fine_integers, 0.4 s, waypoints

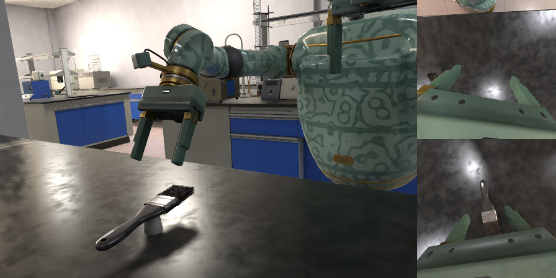R 755 -5 974, 52 18 -83, 34 -94 1, 78. L 526 241 1101, 0 0 -100, 0 100 0, 110. Camera 1008 455 1105, -61 -77 -21, -77 63 -6
75501,-549,97411,-28771,-5076,-8656,7764,52606,24060,110102,23,-31404,4,11000

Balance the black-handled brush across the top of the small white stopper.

done
